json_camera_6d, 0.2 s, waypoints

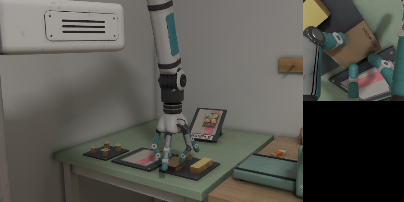R 71 183 1074, 2 99 17, -81 -8 58, 49, tips 0 -31 146, 101 -33 139, 19 27 147, -20 27 147, -100 -32 140. Base. Camera 404, -2 -99 -17
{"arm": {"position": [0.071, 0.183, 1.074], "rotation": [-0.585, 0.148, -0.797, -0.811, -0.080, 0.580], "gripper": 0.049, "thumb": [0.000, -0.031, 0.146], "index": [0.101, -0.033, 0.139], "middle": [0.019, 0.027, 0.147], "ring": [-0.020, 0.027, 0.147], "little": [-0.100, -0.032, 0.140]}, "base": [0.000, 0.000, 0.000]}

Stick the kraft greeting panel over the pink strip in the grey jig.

{"arm": {"position": [0.065, 0.173, 1.080], "rotation": [-0.585, 0.149, -0.797, -0.811, -0.080, 0.580], "gripper": 0.034, "thumb": [0.000, -0.025, 0.144], "index": [0.103, -0.033, 0.139], "middle": [0.016, 0.022, 0.145], "ring": [-0.017, 0.022, 0.145], "little": [-0.097, -0.031, 0.142]}, "base": [0.000, 0.000, 0.000]}
